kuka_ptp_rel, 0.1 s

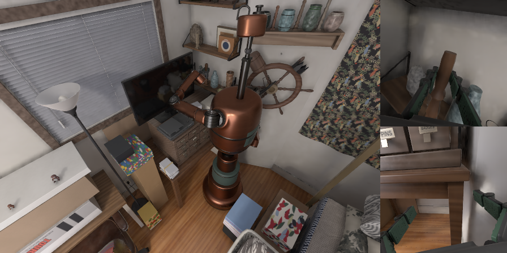R joints -14 2 66 32 103 -88 20, 163 -356 707, 98 14 -15, 17 -97 19, 138. L joints 82 21 -54 91 -141 32 42, 577 -320 1471, 49 -86 -10, -87 -49 0, 32. Torso joints 630. Camera -500 924 2256, 54 -47 -70, -70 -71 -6

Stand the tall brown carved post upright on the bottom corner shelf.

R: PTP_REL {A1 -0.10, A2 -0.07, A3 -0.24, A4 0.21, A5 0.20, A6 0.10, A7 0.08}
L: PTP_REL {A1 -0.54, A2 -0.40, A3 -0.21, A4 -0.24, A5 -0.76, A6 -0.34, A7 0.12}
L: GRIP(0.1)
